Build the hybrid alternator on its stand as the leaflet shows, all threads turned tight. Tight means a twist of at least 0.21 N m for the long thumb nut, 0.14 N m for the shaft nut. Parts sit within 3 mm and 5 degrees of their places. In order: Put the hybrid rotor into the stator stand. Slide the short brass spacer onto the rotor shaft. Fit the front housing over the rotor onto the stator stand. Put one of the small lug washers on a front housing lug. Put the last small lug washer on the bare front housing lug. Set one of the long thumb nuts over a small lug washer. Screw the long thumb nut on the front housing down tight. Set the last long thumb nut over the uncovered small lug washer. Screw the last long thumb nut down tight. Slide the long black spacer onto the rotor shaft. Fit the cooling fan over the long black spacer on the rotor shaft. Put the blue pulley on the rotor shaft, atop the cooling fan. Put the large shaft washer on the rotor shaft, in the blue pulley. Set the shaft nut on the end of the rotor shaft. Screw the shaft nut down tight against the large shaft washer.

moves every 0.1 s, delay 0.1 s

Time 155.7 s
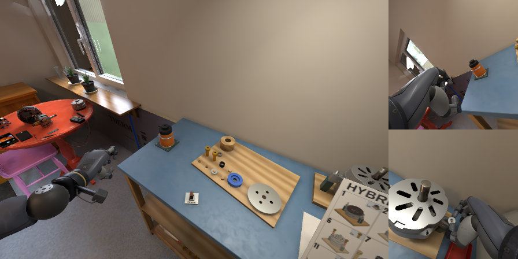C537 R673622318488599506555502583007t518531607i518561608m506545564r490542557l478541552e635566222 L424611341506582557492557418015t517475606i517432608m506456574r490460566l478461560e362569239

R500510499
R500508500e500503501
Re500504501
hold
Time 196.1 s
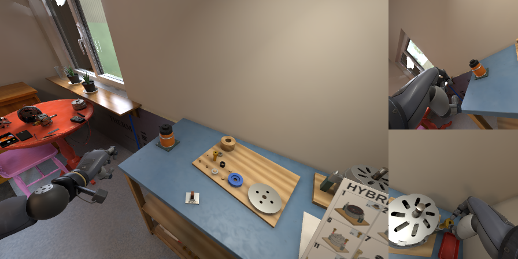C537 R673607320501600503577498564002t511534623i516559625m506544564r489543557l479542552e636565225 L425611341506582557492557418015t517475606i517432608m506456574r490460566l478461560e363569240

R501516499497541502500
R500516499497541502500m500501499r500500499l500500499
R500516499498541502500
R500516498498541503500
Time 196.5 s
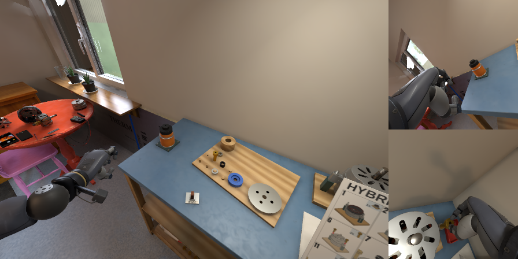C537 R674607320501600502600498509002t510534623i516558625m506545563r490543557l478542552e638561236 L425611341506582557492557418015t517475606i517432608m506456574r490460566l478461560e363569240

R500516498498529503500
R499516498498513502500
hold
hold
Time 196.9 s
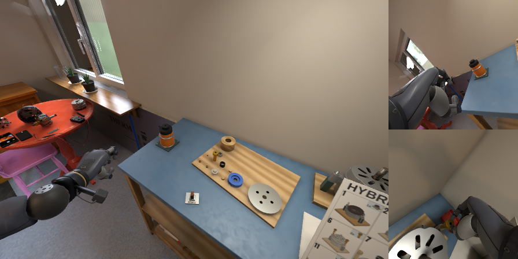C537 R674607320502600502595499469003t506534623i516558624m506545563r490543556l478542551e637559246 L425611341506582557492557418015t517475606i517432608m506456574r490460566l478461560e363569239

R498506498
R498497498498498503500t510515495i503485494m500499501r500500501l500500501
R498496498499481502500t509503499i501497498m500499505r500500503
R498496498500463501500t508493501i499509501m500499506r500498508l501497505e500510466
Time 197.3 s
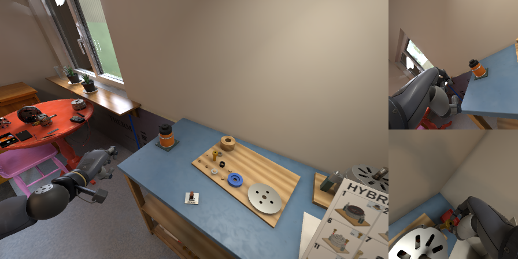C537 R673607319500600500596500471003t507534623i516558624m506545563r490543556l478542551e636559245 L424611341506582557492557418015t517475606i517432608m506456574r490460566l478461560e362569238

R498496499501454500500t506491501i499512501m500499509r500498505l501498504e499512461
R499498500501452500500t502490502r500499503e497511463
R500501500500452500500t500495501m500500505r500500502l500500502
R501501500500453500500e495510474
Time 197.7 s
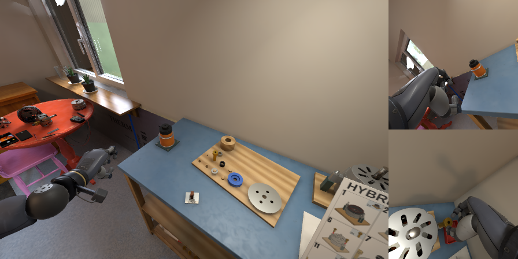C537 R673605319500600500594500534015t515526624i515568625m507543572r490541562l479540556e637563230 L424611341506582557492557418015t517475606i517432608m506456574r490460566l478461560e362569239

R500500500501454500500r500500502l500500502
R500500500501455501500r500500502e498500491
R500500499501457500500l500500502
R501500500501458500500r500499501
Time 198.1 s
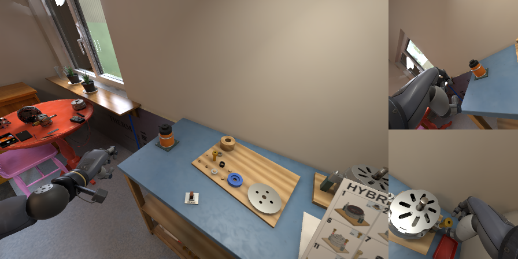C537 R672606319500600499550501587018t515524624i515570625m507544574r490541565l478540558e635566222 L424611341506582557492557418015t517475606i517432608m506456574r490460566l478461560e362569239

R501501501501468500500l501500501
R500504501501485500500l501500501
R499505499500496500500
hold
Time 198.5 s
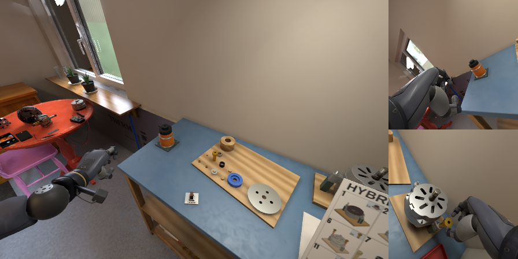C537 R672607319500600501507499600018t515524624i515570625m507544574r490540566l479539559e635566225 L424611341506582557492557418015t517475606i517432608m506456574r490460566l478461560e362569239

R500500500
hold
hold
R500500500
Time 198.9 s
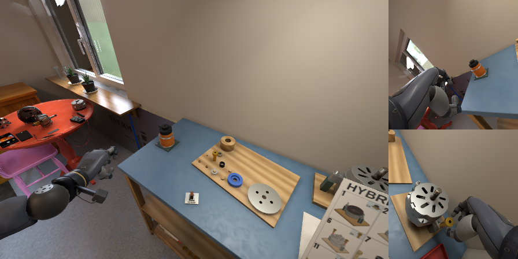C537 R673607319500600501506499600018t515524624i515570625m507544574r490540566l479539559e636566225 L424611341506582557492557418015t517475606i517432608m506456574r490460566l478461560e362569239

Rt500504500i500497500
Rt500505500i500496500
Rt500505500
Rt500505500i500496500
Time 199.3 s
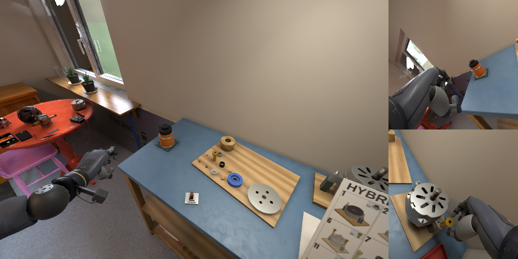C537 R673607319500600501506499600014t515527624i515568625m507544574r490540566l479539559e635566225 L424611341506582557492557418015t517475606i517432608m506456574r490460566l478461560e362569239

Rt500504500i500496500
Rt500499500i500496500
Rt500505499i500496499
Rt501508498i501494498m500500498r500500498l500500499
Rt501510498i501493498m500500497l500500498
Rr500500497l500500497
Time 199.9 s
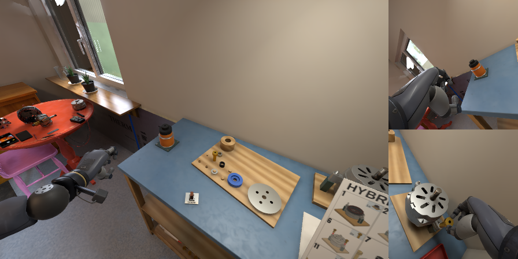C537 R673607319500600501506499600008t515531625i515563625m507544574r490540566l479539559e636566225 L424611341506582557492557418015t517475606i517432608m506456574r490460566l478461560e362569239

Rt500506498i500495499m500500497r500501498
Rt500506498i501494498r500501498l500500498
Rt500507498i501493498m500500497r500501498l500501498
R501505500t500509497i501492497r500501498
R500509500t501510497i502491497m500500498r500501498l501501498
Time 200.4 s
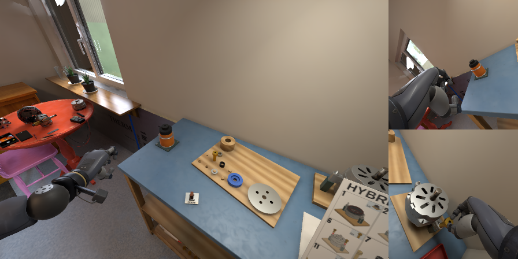C537 R673607319500600501506499600002t516535624i516560624m507544569r490541562l478540555e636566225 L424611341506582557492557418015t517475606i517432608m506456574r490460566l478461560e362569239

R500513500t501511497i502490497m500500498r500501498
R501516500499503500500t501512496i502489496
R501516500498517501500t501513496i502487496m500500498r500500498l500500499
R501516500498531501500t502514495i502486495l500500499e498499488
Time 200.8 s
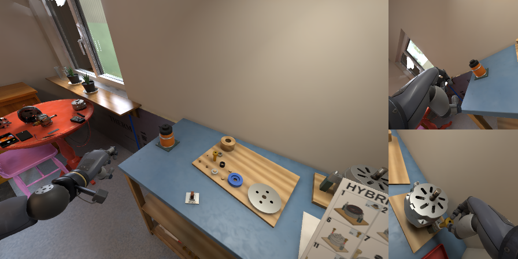C537 R673607320500600502512498599002t514535623i516560624m507544567r490542560l479541554e637566226 L425611341506582557492557418015t517475606i517432608m506456574r490460566l478461560e363569240

R502516500498538501500e498498490
R503516499498540502500t506517494i502485494m500500499r500501498l500500499e500496498
R504516497498541502500
R504515496498542501500t512518494i503483493m500501498l500501499
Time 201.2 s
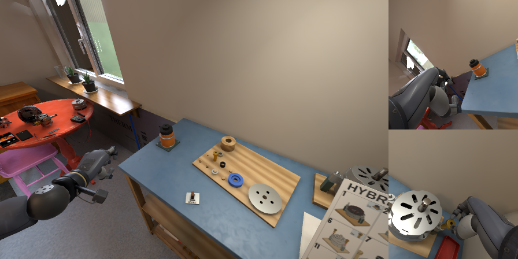C537 R673608320500600502563499578001t504536622i516559624m507544565r490542558l478541553e636564223 L425612341506582557492557418015t517475606i517432608m506456574r490460566l478461560e363569239

R503515496498542501500
R503514495498542502500
R502514495498542502500
R501513494498542502500
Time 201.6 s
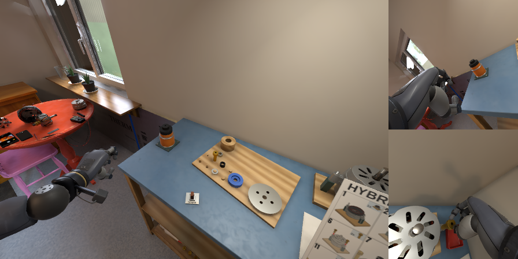C537 R673608320501600503596499528000t497539620i520556622m507545564r490542557l478542552e637561230 L425611341506582557492557418015t517475606i517432608m506456574r490460566l478461560e363569239

R500513494498542502500t519514497i499486495m500500499r499501499l500500499
R499512494497540502500
R498511493497526502500
hold
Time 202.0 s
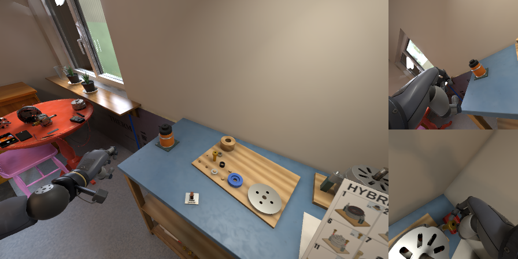C537 R674609320501600503596499472000t492545616i520554622m507545563r489543556l478542551e637559244 L424611341506582557492557418015t517475606i517432608m506456574r490460566l478461560e362569238

hold
R495500492t521510500i499489496
R495491492497499502500t519505502i498494499m500499502r500499501l500499501
R495490492498482501500t522490506i496505501m499499506r500499504l501499503
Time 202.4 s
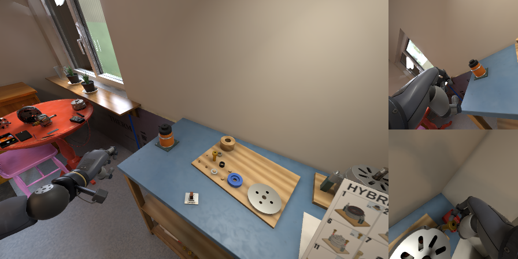C537 R673608320501600502595500470000t492544617i520554623m507545563r489543556l478542551e636558245 L424611340505582557492557418015t517475606i517432608m506456574r490460566l478461560e361569238

R496491492499463500500t521482507i496514502m499498509r501496507l501497506e500508465
R496492492499455500500t522481507i496516502m500499508r500498508l501498507e499510461
R496495498500453500500t515485503i497513502m500500506e497510464
R500502502500452500500t505494501i499505501m500500502e496508468
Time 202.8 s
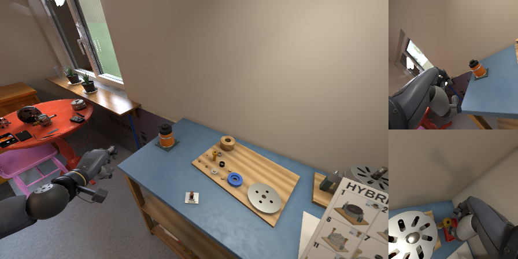C537 R673605319500600500597500525014t513527624i516567625m506543572r490540564l478539558e637561235 L425611341506582557492557418015t517475606i517432608m506456574r490460566l478461560e363569240

R502504504500452501500t501499500m500500502r500500502 L502501503
R501501501501455500500i500499500m500500501
R500498498501457500500
R500498497501458500500
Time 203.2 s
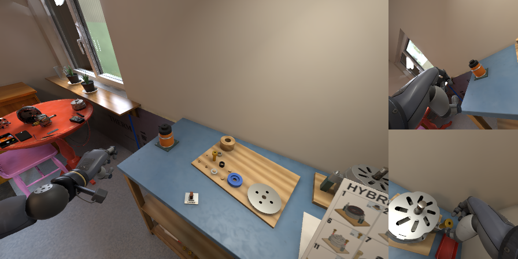C537 R672606319500600500558501582018t516523624i515570626m506543574r490540566l478539559e635563222 L424611341506582557492557418015t517475606i517432608m506456574r490460566l478461560e362569238

R500500499501459500500 L500501500
R501502501501467500500t500501500
R501504501501483500500
R500505499500495500500 L500500500
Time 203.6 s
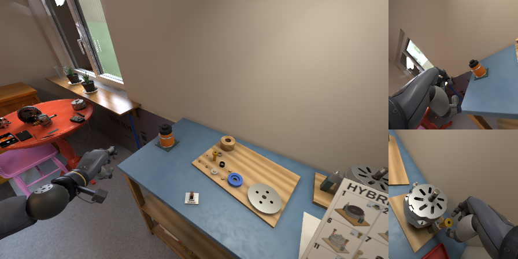C537 R672606319499600501508499600018t515524624i515570626m506543574r490540566l478539559e635564224 L424611341506582557492557418015t517475606i517432608m506456574r490460566l478461560e362569238

hold
hold
hold
hold
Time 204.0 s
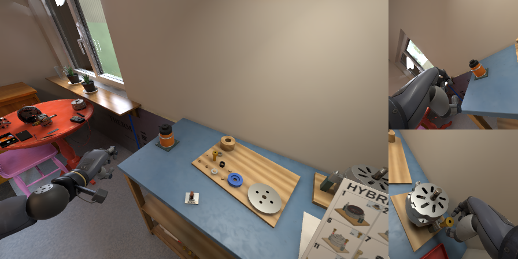C537 R673607319499600501506499600017t516524624i515570626m506543574r490540566l478539559e636564225 L425611341506582557492557418015t517475606i517432608m506456574r490460566l478461560e362569239

hold
Rt500503500i500496500
Rt500504500i500495500
Rt499504500i500494500
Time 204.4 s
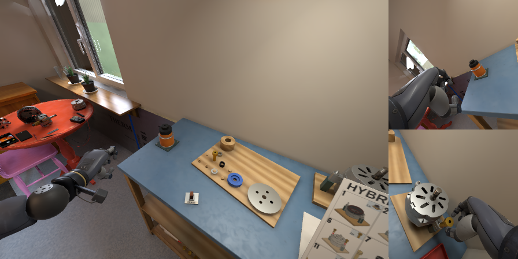C537 R672607319499600501507499600015t516526624i515568626m506543574r490540566l478539559e636564225 L424611341506582557492557418015t517475606i517432608m506456574r490460566l478461560e362569239

Rt499504500i500494500
Rt500504500i500499500
Rt500504500
Rt500506498i501491497m500500499r500500499
Ri501489497m500500498r500500498l501500499
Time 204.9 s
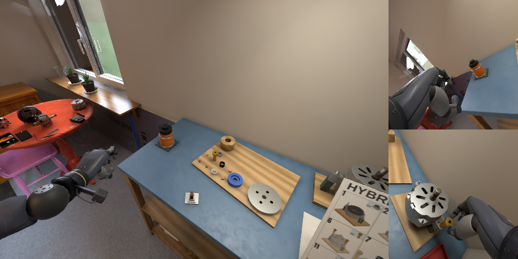C537 R673607319499600501507499600010t515530625i515565626m506543574r490540566l478539559e636564225 L424611341506582557492557418015t517475606i517432608m506456574r490460566l478461560e362569239

Rt500506498m500500497r500500497l501501498
Rt501504499i501493498m500500497r500500497
Rt501505499i501492498m500500497r500500497l500501498
Rt501506499m500500497l500500498
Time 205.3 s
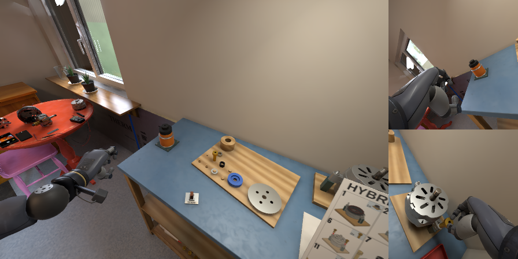C537 R673607319500600501507499600003t515534623i516559624m506543572r490540564l479540557e636564225 L424611341506582557492557418015t517475606i517432608m506456574r490460566l478461560e362569239

Rt501507498i502490497r500501498l500500498
R500505499t501508498i502489497m500500498r500501498
R500508499t501509497i502488496m500501498r500501498l500501498
R500512499t501510496i502487495m500501498r500501498
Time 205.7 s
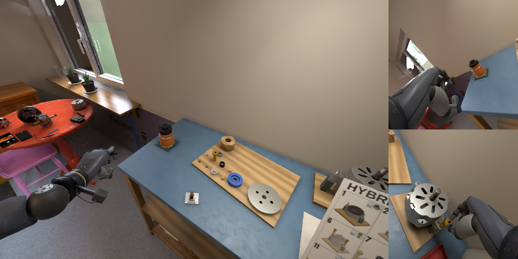C537 R673607319500600501507499600002t515534623i516559625m507543569r490541561l479540555e636564225 L424611341506582557492557418015t517475606i517432608m506456574r490460566l478461560e362569239

R500516499499502500500t501511496i502486495m500500498r500501498
R500516499498515500500t502513496i503485495m500500498r500501498l500500499
R501516499497530501500i503485494m500500498
R501516498498538502500t504515495i503484493r500501498l500500499e498494489
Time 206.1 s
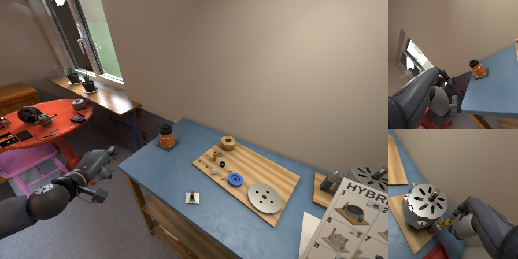C537 R673607320501600502517498599003t513534623i516558625m507544566r490542559l478541553e636564225 L425611341506582557492557418015t517475606i517432608m506456574r490460566l478461560e363569240

R501516497498540502500t506517494i502483493m500500498e499496495
R502516497498541502500e501496504
R503516496497542502500t511518494i502481492r500500499l500501499e503494513
R503515496497542502500e503496518
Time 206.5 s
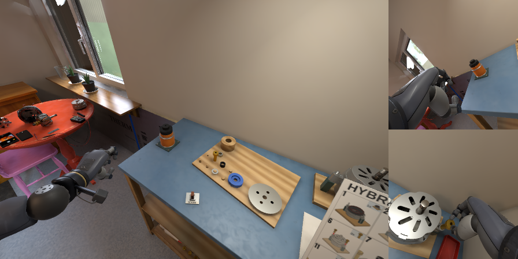C537 R673608320500600503568498574002t503535621i517558624m507544564r490543557l478541552e636562223 L425611341506582557492557418015t517475606i517432608m506456574r490460566l478461560e363569239

R503514494497540501500
R502514492498527501500
R501513489498512502500 L502499499
Rt522515498i502486495m500501499r500501499l501500499
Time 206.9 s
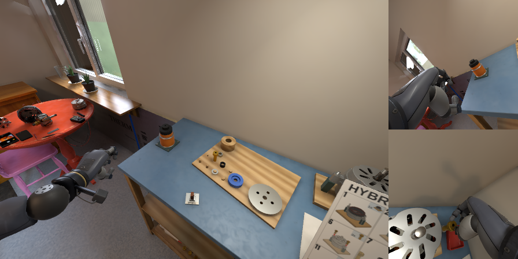C537 R673608321502600503595497532000t493537619i517554623m507544564r490542557l478542552e637560230 L425612340506582557492557418015t517475606i517432608m506456574r490460566l478461560e362569238

R500513489 L501498498
R500512490t516515497l500500499
R500506490t517509500i500492497m500499502r500499502l500499501
R501500490t518495503i499507501m500499506r500496504l501498505
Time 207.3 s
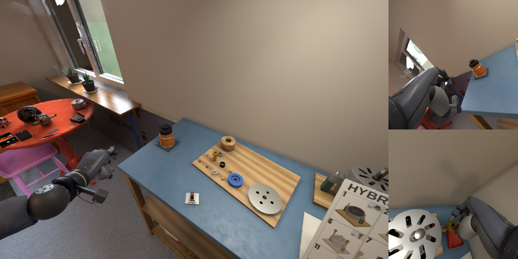C537 R673608321501600504595498530000t494537619i519554623m507545563r490543556l478542551e637560231 L425612341506582557492557418015t517475606i517432608m506456574r490460566l478461560e363569239

R501499490t515485505i498517502m500497509r500498508l501498505
Rt515483504i498520502m500499508r500499505l501499507
R500500495t511483503i497519502m499500506r500500503l500499504
R500501501t507491501i497507500r500500502l500500503 L499500500
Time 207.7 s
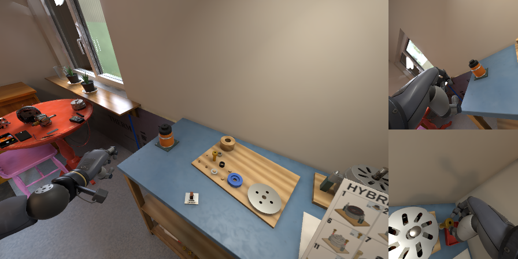C537 R673607319500600501596500528014t509527623i517568625m507542571r490540562l479539556e637560230 L425611341506582557492557418015t517475606i517432608m506456574r490460566l478461560e362569239

R499501504499500500500t504497501i498501500 L499501501
R499500503t500501500i499497500r500500502
Ri500498500r500500502
L500500499
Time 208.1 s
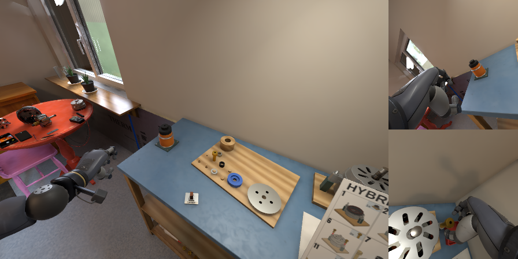C537 R672608319500600500596500528026t515518625i515575626m506543574r490540564l479539559e637560231 L424611340506582557492557418015t517475606i517432608m506456574r490460566l478461560e362569238

R501500499
Ri500501500
R501501499t500494501i501508501m500502507 L501501501
Rt500483502i504518502m499511532
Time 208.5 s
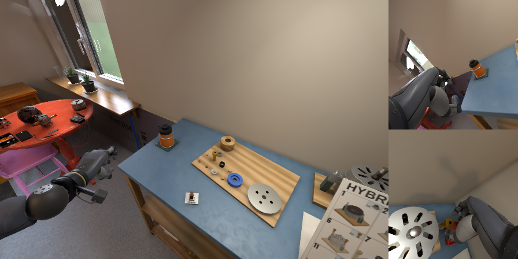C537 R672607319500600500596500528025t515519624i515575626m506543574r490540566l479539559e637560231 L424611341506582557492557418015t517475606i517432608m506456574r490460566l478461560e362569239

Rt500474499i507526499m499540548
Rt500475497i507522497m500553542
Ri505514497m501551521
Rm502530503
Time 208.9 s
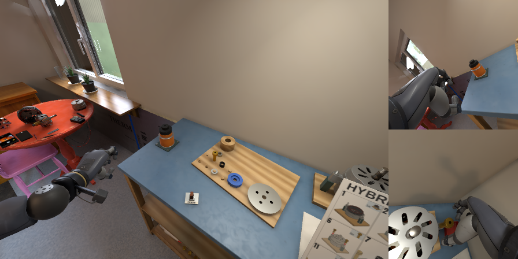C537 R673608319500600500596500528077t515496625i521600626m505576622r490540566l479539559e637560231 L424611341506582557492557418015t517475606i517432608m506456574r490460566l478461560e362569239

Rm501514499
hold
R499498501500499500500t500513502i500493501m500493500
R498494504501496499500t500518502i500488501m500488500
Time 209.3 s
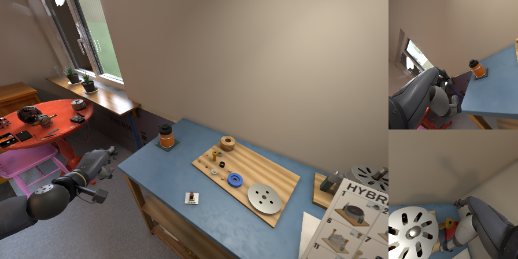C537 R673608319500600500596500528096t515488623i523606624m506606625r490540566l479539559e637560231 L424611341506582557492557418015t517475606i517432608m506456574r490460566l478461560e362569239

R498490507502493498500t500517501i500487501m500488500
R498489507502492498500t500512500i500488500m500488500
R495488507502490498500t500512500i500488500m500488500
R490486508503486497500t500512500i500489500m500488500
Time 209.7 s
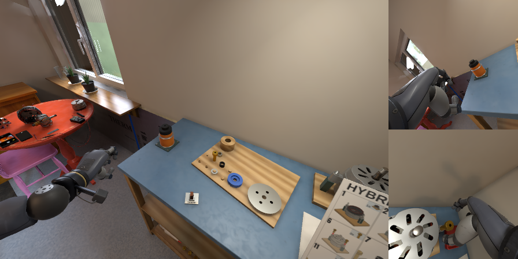C537 R672604321502600502593497537070t515507624i523592626m506593625r490540566l479539559e636560230 L424611341506582557492557418015t517475606i517432608m506456574r490460566l478461560e362569239

R484485510503484495500t500506500i500488500m500488500
R478486511503483493500t500503500i500495500m500494500
R472487513505484492500t500502500i500495500m500495500e498505491
R466490516506484492500t501500500i500499500m500499500
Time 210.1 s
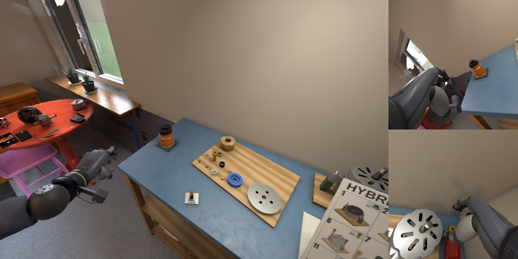C537 R665598326508599508581489557047t515517624i523578626m506578625r490540566l479539559e636560227 L424611341506582557492557418015t517475606i517432608m506456574r490460566l478461560e362569239

R461494518507485492500t501507499i500495499m500496499r500500499l500500499
R457498519507486493500t500501500i500499500m500499500r499500500l500499500
R453500521507486493500t500509498i500495499m500495499r500500499l500500499
R451503522507488494500t499498500i501500500m500499500r500500501l500500501
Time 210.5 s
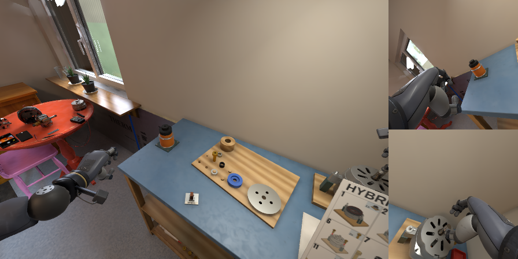C537 R649595334517596521564473572039t516521624i523575625m506575625r490540565l478539559e636561225 L424612341506582557492557418015t517475606i517432608m506456574r490460566l478461560e362570239

R452506521507489495500e502501515
R452508521506490496500t500495501e502501521
R452509521505491497500m500501501
R453510521504491498500
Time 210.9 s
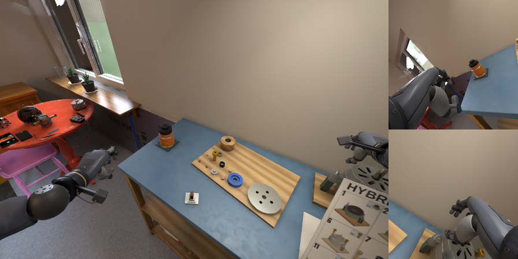C537 R627596343520592534548460578040t515520624i524574625m506574625r490540566l478539560e637560232 L424611341506582557492557418015t517475606i517432608m506456574r490460566l478461560e362569239

R453512521502492499500
R453512521501493499500
R453513520501493500500
R453514520500493500500
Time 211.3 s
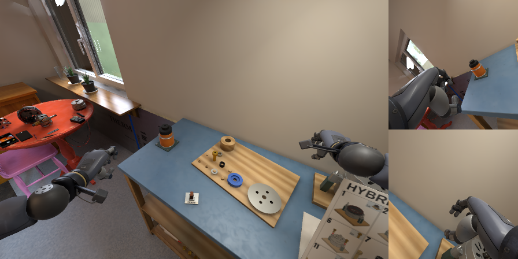C537 R606601353518590540537456582041t515519624i524574625m506575626r490540566l478539560e636559248 L424611341506582557492557418015t517475606i517432608m506456574r490460566l478461560e362569239

R454514520499494500500
R454515520498494501500
R453515520497494501500e483498546
R454515520496494501500e479497546
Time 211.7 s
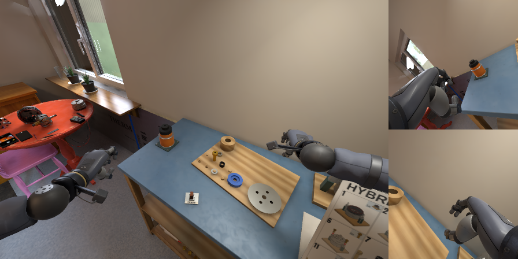C537 R584608361514590541529457586041t515519624i524574625m506575626r490540566l478539560e631559268 L424611341506582557492557418015t517475606i517432608m506456574r490460566l478461560e362569239

R454515520495494502500e476498544 L500500500
R454516520494495502500
R454516520493495502500
R454517519491494502500
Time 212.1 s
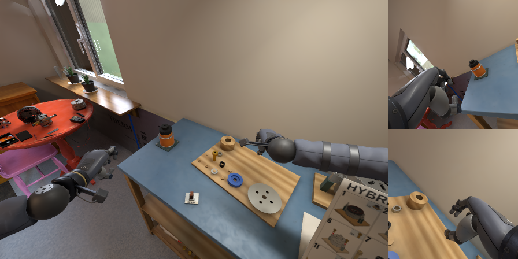C537 R563615370508594534522465591041t515518624i524574625m506575626r490540566l478539560e620558288 L425611341506582557492557418015t517475606i517432608m506456574r490460566l478461560e362569239

R453517519490494502500
R453517519489495502500e462500534
R454516519488495502500e460500531
R455515517487495502500e461502526
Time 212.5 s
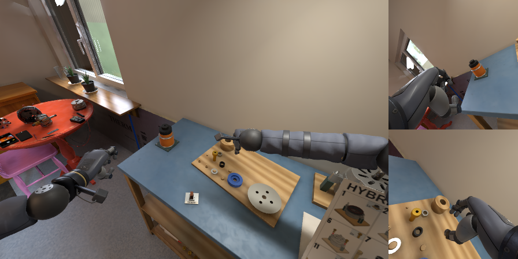C537 R542623378504598520515480597041t515518624i524574625m506575626r490540566l478539560e604559304 L424611341506582557492557418015t517475606i517432608m506456574r490460566l478461560e362569239

R461514514488495502500e464503521
R472510510491496501500
R483505505495497501500
R493502501498499501500
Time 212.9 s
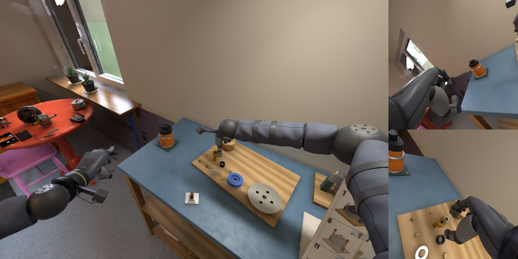C537 R525629383501600502508498600041t515518624i524574625m506575626r490540566l478539560e588560313 L425611341506582557492557418015t517475606i517432608m506456574r490460566l478461560e362569239

hold
hold
hold
R500508499500499500500
